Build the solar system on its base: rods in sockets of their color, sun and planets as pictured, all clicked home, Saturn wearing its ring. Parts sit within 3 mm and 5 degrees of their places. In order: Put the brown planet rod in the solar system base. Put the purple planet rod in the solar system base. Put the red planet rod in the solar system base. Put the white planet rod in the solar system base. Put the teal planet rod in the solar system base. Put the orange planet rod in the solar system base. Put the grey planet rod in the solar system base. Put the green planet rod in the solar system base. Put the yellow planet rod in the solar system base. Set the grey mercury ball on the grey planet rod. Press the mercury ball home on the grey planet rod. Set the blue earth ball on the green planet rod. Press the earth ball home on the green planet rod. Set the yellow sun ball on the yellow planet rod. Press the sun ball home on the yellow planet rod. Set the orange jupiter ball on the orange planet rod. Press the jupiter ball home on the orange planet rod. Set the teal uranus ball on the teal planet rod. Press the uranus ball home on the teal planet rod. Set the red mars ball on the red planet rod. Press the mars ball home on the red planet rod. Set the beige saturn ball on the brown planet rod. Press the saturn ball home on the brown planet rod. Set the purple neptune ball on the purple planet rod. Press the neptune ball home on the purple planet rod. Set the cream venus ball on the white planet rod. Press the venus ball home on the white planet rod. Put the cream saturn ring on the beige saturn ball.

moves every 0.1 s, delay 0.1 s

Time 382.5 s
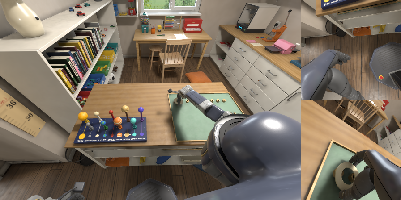C548 R563670407500600500521500598076t515499624i523590625m506589626r490540566l478539559e586601310 L437645244531585457549447431096t515512623i521394624m504394625r487393622l472396602e470622191 E474548

Rt500510500i500495500m500498499r500500497l501500497
R500498499
R500493499i500495500m500495499r500500497
R500486499r500500497l501500498e506494500
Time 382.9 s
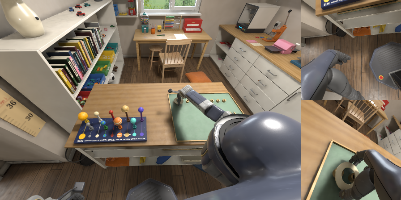C548 R563669407500600500521500598073t515501624i524589625m506589625r490540563l479539557e586601309 L437645244531585457549447431096t515512623i521394624m504394625r487393622l472396602e470622191 E474548

R499479499m500496500l500500498e508492500
R500475499r500500497l500500498e508491500
R500477499e506492500
R500482499t501508501r500501498l500501498e504494500
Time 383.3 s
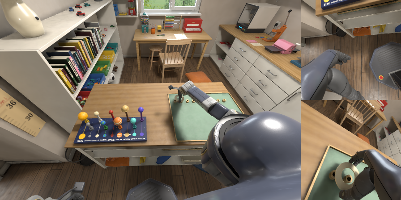C548 R563660407500600500521500598073t515501624i524589625m506589625r490540560l479539554e589597310 L437644244531585457549447431096t515512623i521394624m504394625r487393622l472396602e470622191 E474548

R499491498e502497500
R499497499
Rr500501499l500501499
hold
